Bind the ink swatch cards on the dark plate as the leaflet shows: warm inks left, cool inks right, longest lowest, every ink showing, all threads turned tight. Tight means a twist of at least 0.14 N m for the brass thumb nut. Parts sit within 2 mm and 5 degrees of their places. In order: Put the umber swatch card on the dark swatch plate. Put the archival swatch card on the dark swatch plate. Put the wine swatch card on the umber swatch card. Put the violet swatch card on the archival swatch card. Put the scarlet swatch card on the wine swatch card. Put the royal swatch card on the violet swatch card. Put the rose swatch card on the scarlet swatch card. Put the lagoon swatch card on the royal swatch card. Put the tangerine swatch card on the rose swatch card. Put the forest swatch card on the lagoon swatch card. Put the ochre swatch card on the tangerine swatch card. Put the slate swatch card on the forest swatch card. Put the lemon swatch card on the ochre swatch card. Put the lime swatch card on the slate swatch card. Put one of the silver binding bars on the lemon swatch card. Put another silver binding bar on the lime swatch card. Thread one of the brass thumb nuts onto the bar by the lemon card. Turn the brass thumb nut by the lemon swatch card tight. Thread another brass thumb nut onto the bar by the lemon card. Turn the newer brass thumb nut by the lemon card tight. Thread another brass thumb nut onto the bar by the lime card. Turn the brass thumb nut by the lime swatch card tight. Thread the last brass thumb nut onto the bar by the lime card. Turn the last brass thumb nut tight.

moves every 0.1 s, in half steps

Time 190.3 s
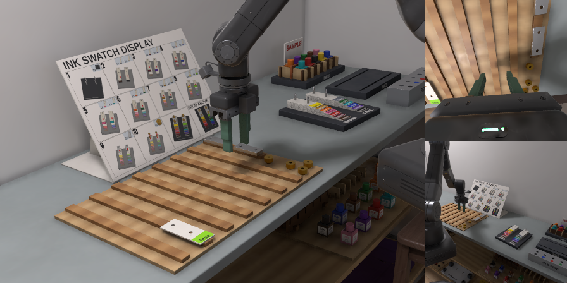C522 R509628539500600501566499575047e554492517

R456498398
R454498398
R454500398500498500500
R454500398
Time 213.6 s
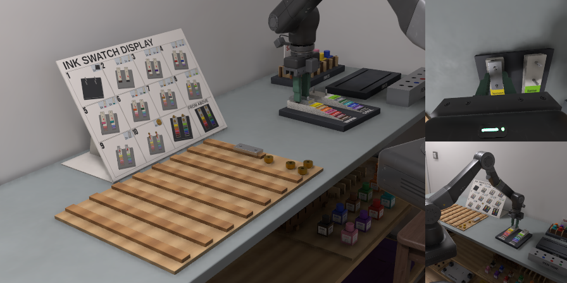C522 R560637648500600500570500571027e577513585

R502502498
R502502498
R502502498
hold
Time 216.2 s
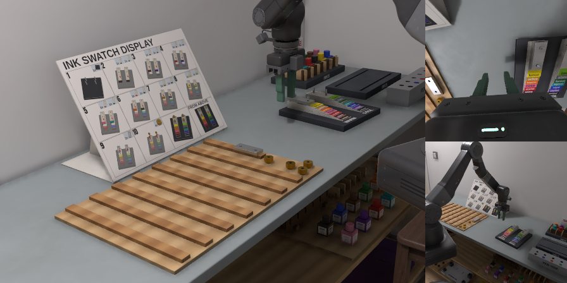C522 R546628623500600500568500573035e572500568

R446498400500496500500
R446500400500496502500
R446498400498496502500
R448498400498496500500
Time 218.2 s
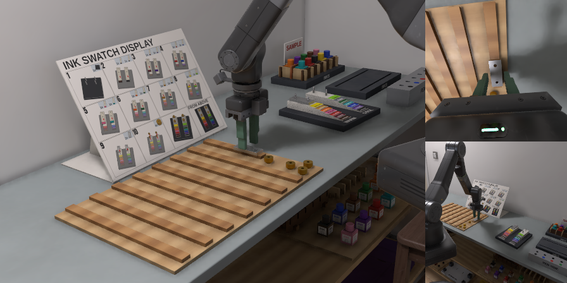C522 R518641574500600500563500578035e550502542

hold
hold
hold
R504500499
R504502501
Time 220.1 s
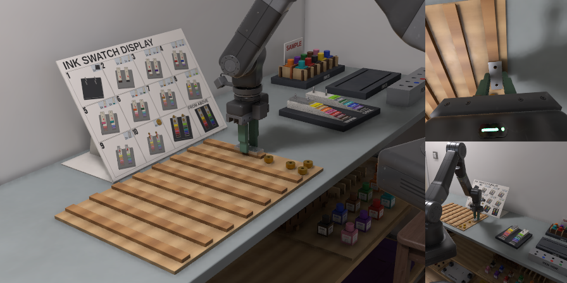C522 R518643574500600500563499578027e549503542

R502478500
R505456505
R512438512
R526438534
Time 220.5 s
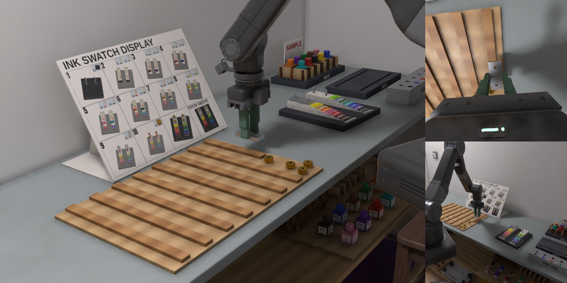C522 R519635575500600501563500577027e554498541

R538450556
R548470576498502500500
R556486588500504500500
R561496595
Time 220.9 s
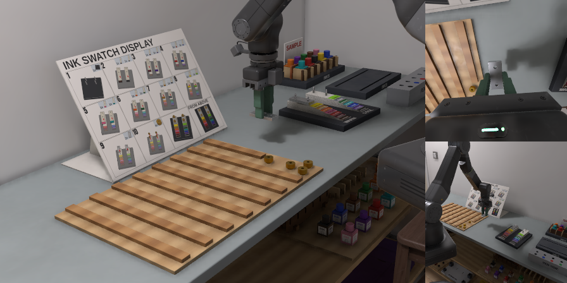C522 R529628591500600500564500577027e563494549

R564498594500502500500
R564500594500502500500
R562498593
R561498595502502498500
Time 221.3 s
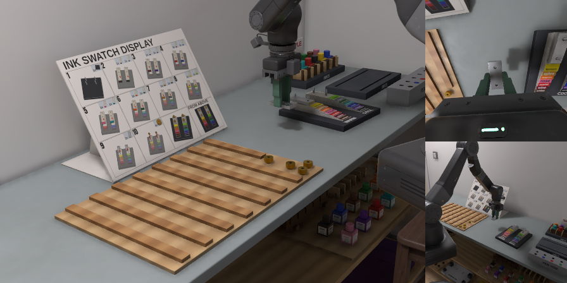C522 R544628614500600499565501576027e570497561

R562498593502504498500
R562500593
R562498593500502500500
R562498593500502500500
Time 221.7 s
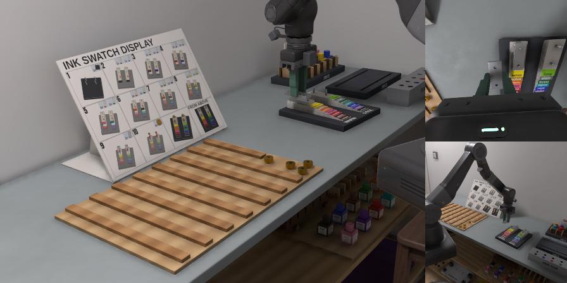C522 R557628635500600499567501574027e577501573

R560498593502504500500
R560500593
R560498593
R555500584500502500500
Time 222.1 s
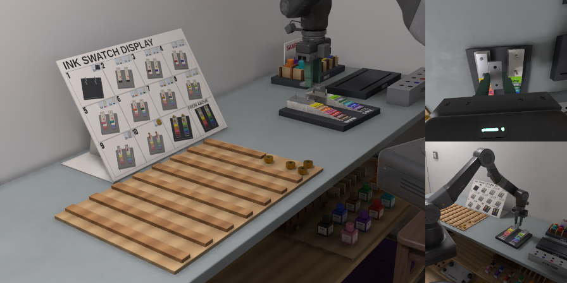C522 R570628655500600500568500573027e584508585

R547504572
R533512549
R519516528502502498500
R508512510
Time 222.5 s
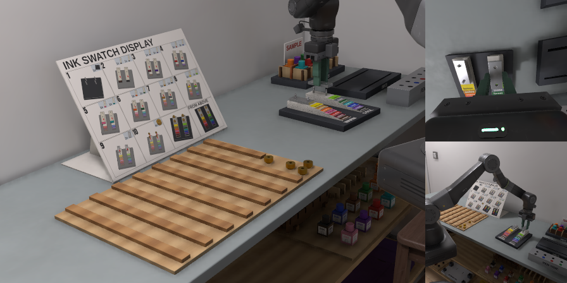C522 R576631665500600500569500572027e588515592

R502506502
hold
hold
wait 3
R499498496
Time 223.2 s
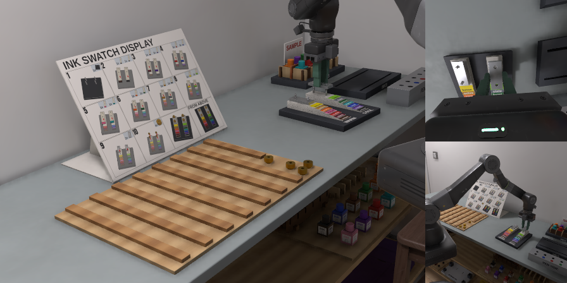C522 R576632665500600500569500572027e588516592

hold
R498498498
hold
hold
R500500498
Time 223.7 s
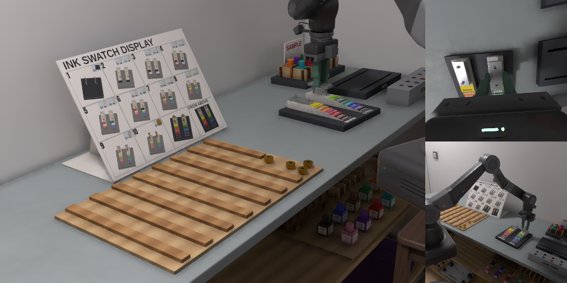C522 R576632664500600500569500572027e588516592

R500504498
R500510498
R500514498
R498514498
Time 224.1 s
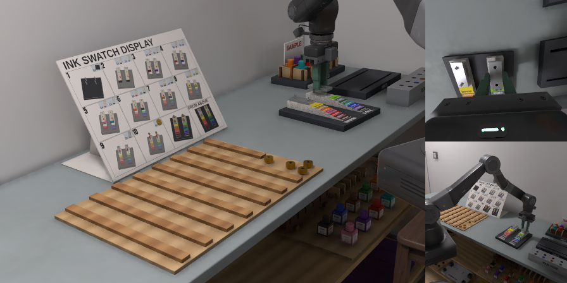C522 R576634664500600500569500572027e587517593

R498512498
R500508498
R502504498
R504502499
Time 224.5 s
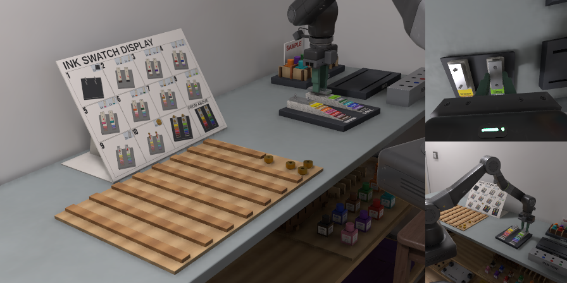C522 R576636664500600500569500572027e587518594

R506504499
R504506499
R502504498
R502502498500500500500
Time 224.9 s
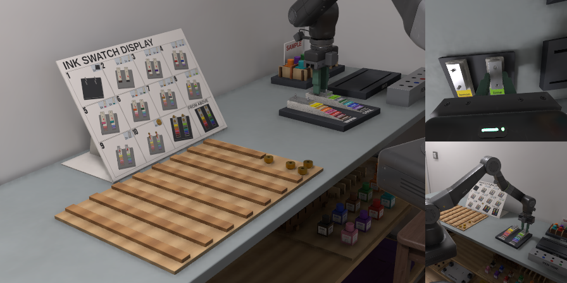C522 R576637664500600500569500572027e587518594

hold
hold
R500500498
R498500498
R498502498
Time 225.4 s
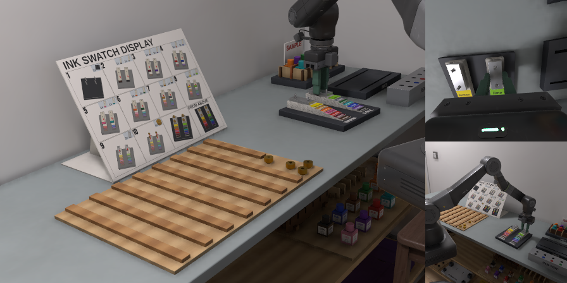C522 R576637664500600500569500572027e587519594

hold
R500500500
R500500500500500500510
R500500498500500500508
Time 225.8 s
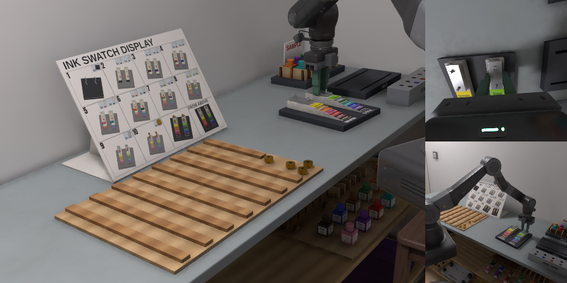C522 R576638665500600500569500572027e587519595

hold
hold
hold
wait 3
R500490498
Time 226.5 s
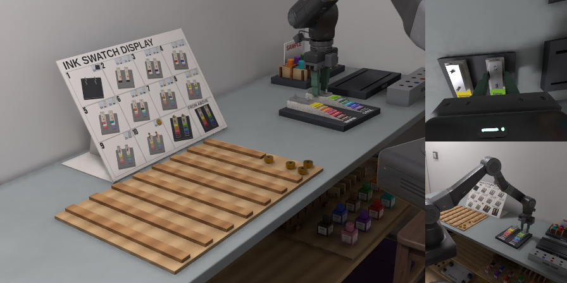C522 R576638664500600500569500572035e587519594

R500482498
R501466496
R500456492500500500497
R495458475500498500500
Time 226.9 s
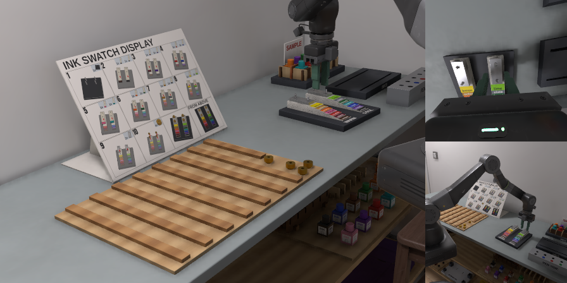C522 R576632664500600500569500572035e588515592

R491472453500496500500
R485486430500492500500
R481496409500490500500
R477498396500490500500
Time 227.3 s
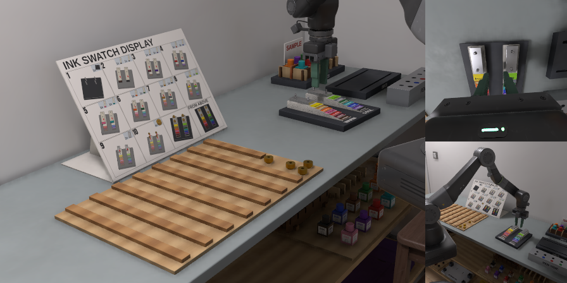C522 R573628650500600500565500576032e586506584

R478498392500490500500
R478498392500488500500
R478500392500488500500
R478500392498490500500
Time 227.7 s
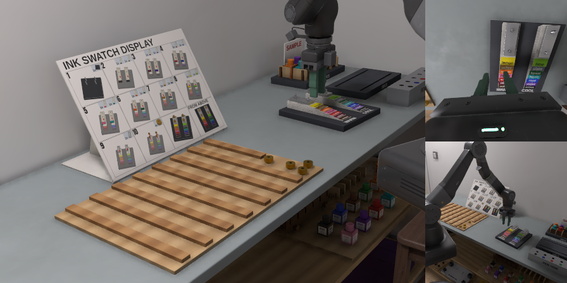C522 R568628627500600501559499581032e583496571

R478498392498490500500
R478498392500488500500
R478498392500488502500
R478498392498490502500
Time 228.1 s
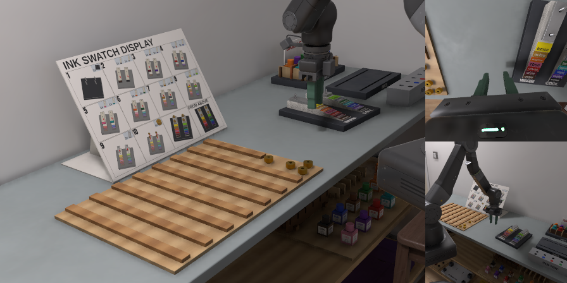C522 R562628604500600501552499586032e579490559

R478500392498490500500
R478500392500490500500
R480498392500488500500
R480498392498488500500
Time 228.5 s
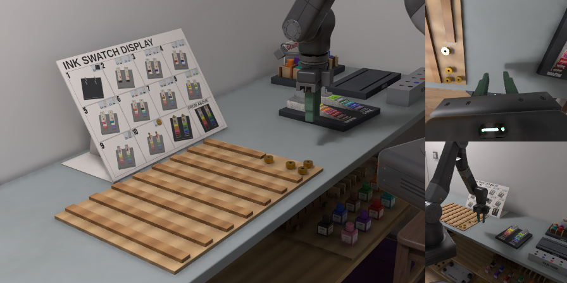C522 R557628580500600501545499589032e575486545

R478500392498490502500
R479502396498490502500
R482506405500490500500
R486520426500492500500
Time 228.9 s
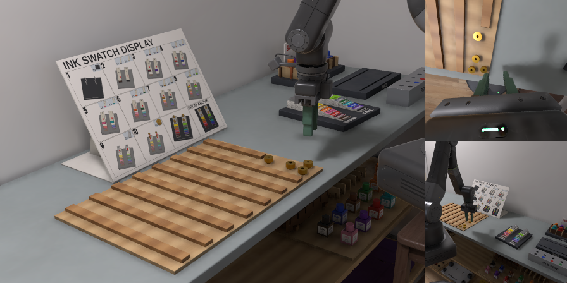C522 R553629558500600501538499593032e571483532

R489536449
R495546473498498502500
R498546489
R500534498
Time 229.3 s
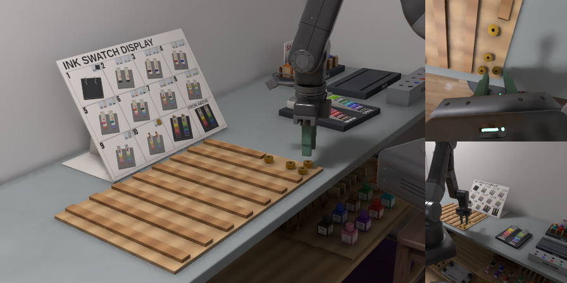C522 R551638551500600500535500593032e561489530

R502520500
R502508500
hold
hold
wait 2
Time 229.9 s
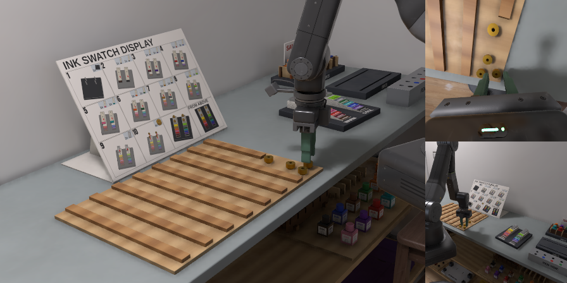C522 R551641551500600500535500594032e558492532

hold
R504500501
hold
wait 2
R502502500
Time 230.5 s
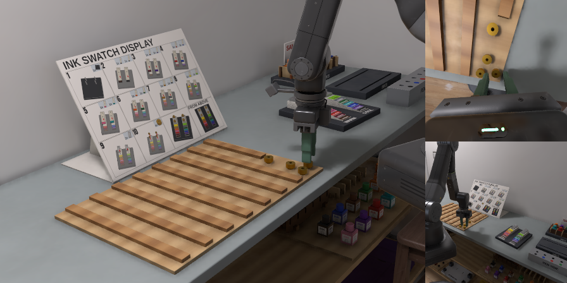C522 R551641551500600500535500594032e558492532

R502508500
R502516500
R500520500
R502516500
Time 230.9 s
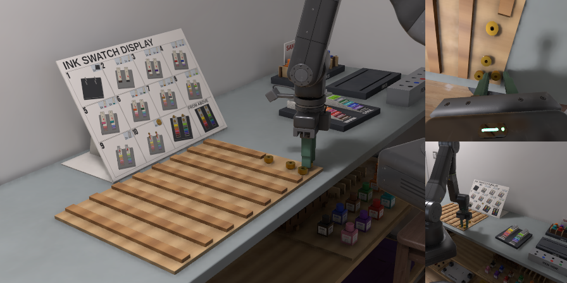C522 R551644551500600500535500594032e555495533

R502508500
R502504500
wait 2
R502498498500500500468
hold
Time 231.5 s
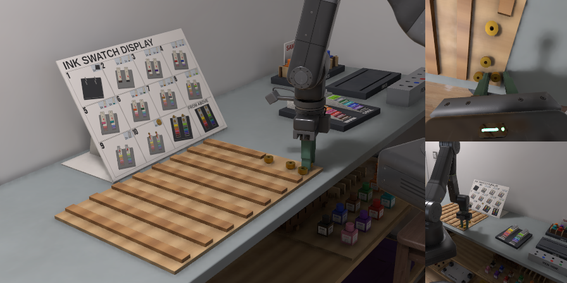C522 R551645551500600500535500593032e553496533

hold
hold
hold
hold
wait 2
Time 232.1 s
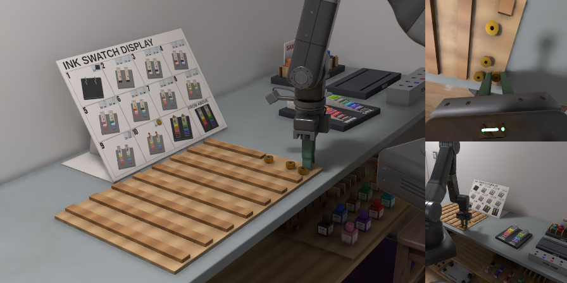C522 R551645551500600500535500594020e553496533

R502490500
R502478500
R502458502
R502442511
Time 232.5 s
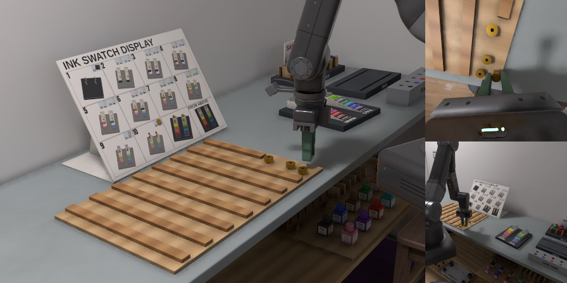C522 R551639552500600500535500594020e558492532

R505436529
R505440550
R504460576
R506482597
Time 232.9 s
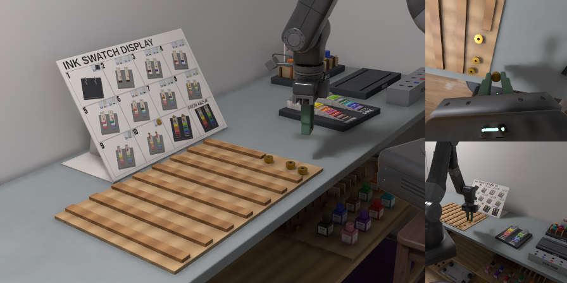C522 R552628565500600500535501594020e571484534

R506494607
R506498609
R505500611
R507500611
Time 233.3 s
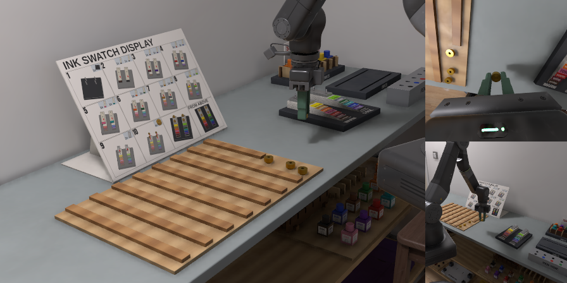C522 R553628588500600499535501593020e574487548

R508500609
R506500609
R506500609
R506498609
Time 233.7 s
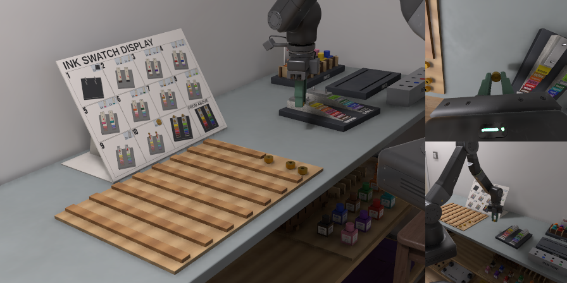C522 R554628612500600499535501594020e575493561

R506498607
R508498607
R508500609
R506500607
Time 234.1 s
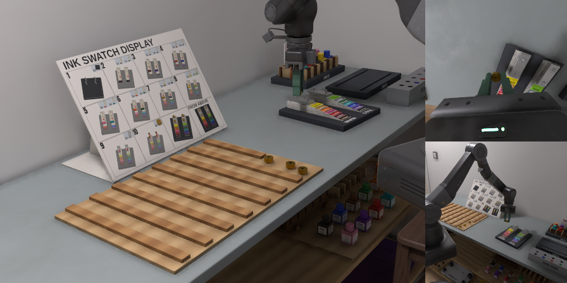C522 R556628636500600499535501594020e577502574

R504502594
R505504580
R504508556
R502512531
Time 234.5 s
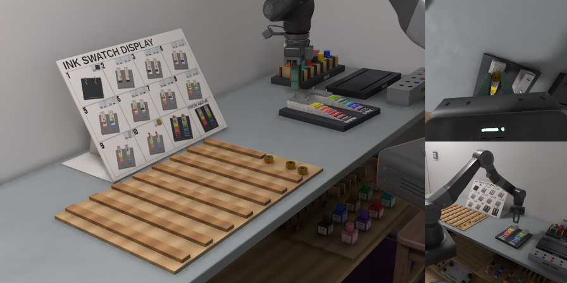C522 R557630652500600500535500594020e578511583

R500512510
R500506502
R500502498
hold
hold
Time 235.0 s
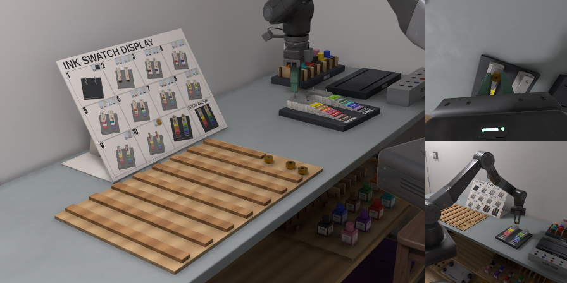C522 R556632653500600500535500594020e577513585

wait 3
R500498498
hold
hold
R501500496
R499504496
R498506498
R500506498
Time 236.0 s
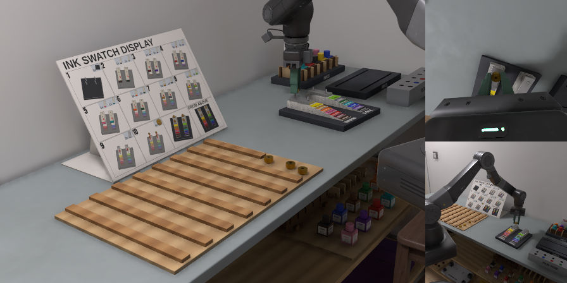C522 R556632652500600500535500594020e577513585

R502506498
R502508498
R500508498
R500506498500508500500
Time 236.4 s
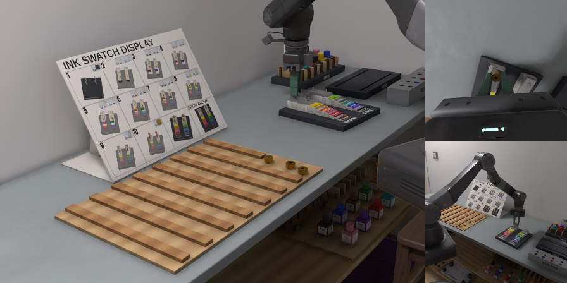C522 R556635652500600500535500594020e576514586

R500502498500544500500
R500500500500584500500
R500502500500604500500
R500502500500608500500
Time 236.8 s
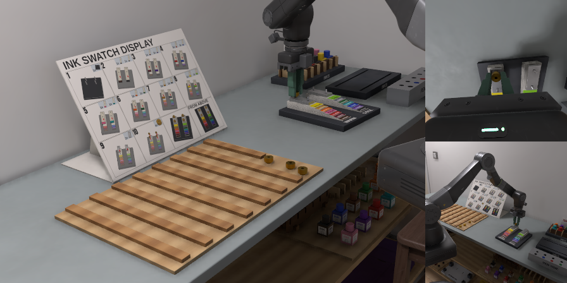C522 R556635652500600500577500564020e576514586

R500502500500608500500
R500502500500608500500
R500502500500608500500
R500502500500608500500
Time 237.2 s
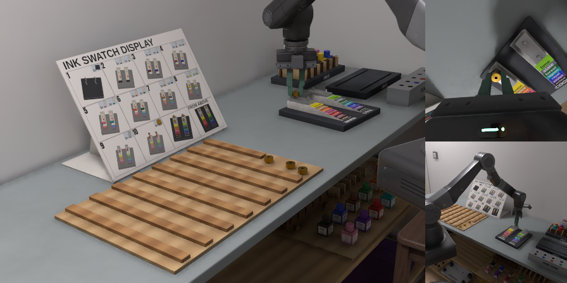C522 R556635652500600500599500489020e576514586

R502502500500608500500
R502502500500608500500
R502502500500608500500
R502502498500608500500
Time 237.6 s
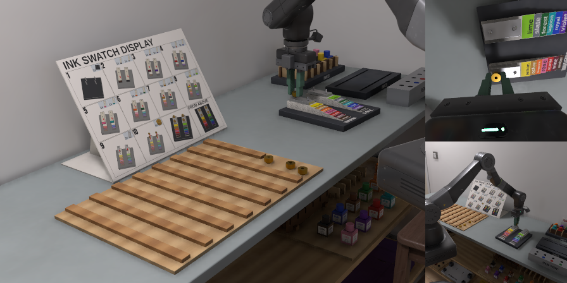C522 R556635652500600500562500421020e576514586

R502502498500608500500
R502502498500608500500
R502502498500608500500
R502502498500608500500
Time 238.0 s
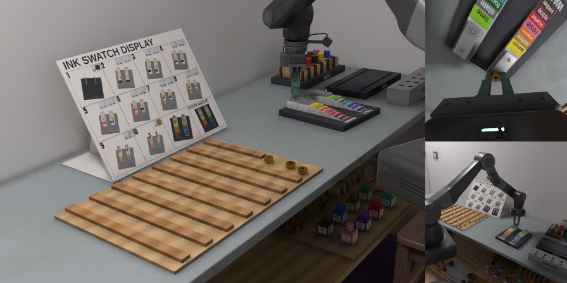C522 R556635652500600500487500401020e576514586

R502502498500608500500
R502502498500600500500
R502502498500564500500
hold
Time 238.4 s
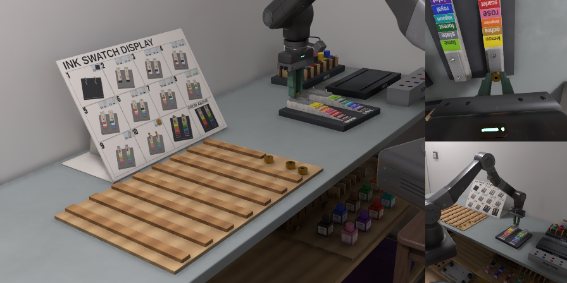C522 R556635652500600500428500430020e576514586

hold
hold
R502502498500500500510
R502502498500500500507
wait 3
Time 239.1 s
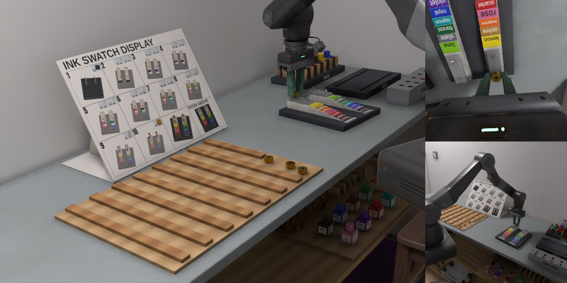C522 R556635652500600500427500431026e576514586

hold
R500498498500476500500
R500498498500432500500
R500498498500400500500
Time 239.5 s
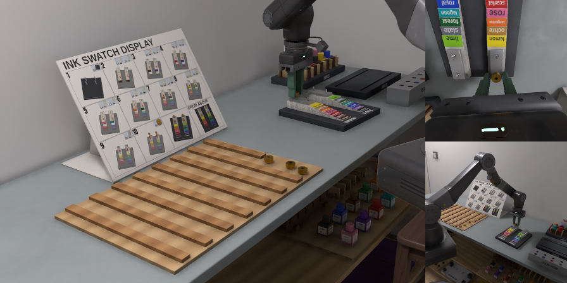C522 R556635652500600500445500416027e576515586

R500498498500390500500
R500498498500388500500
R500498498500388500500
R500498498500388500500
